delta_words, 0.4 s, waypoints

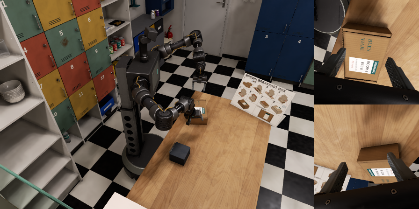R 250 1144 1185, 36 87 34, -92 28 26, 80. L 313 1108 1517, -3 99 -14, 98 0 -21, 80. Base. Camera 1305, -2 64 77, 100 3 0

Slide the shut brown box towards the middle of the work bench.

R right 3 down 12 away 19 tipnear 8 ccw 15 tipright 4 close 29 L left 6 down 19 away 19 tipnear 2 cw 15 tipright 4 close 29 B500500500
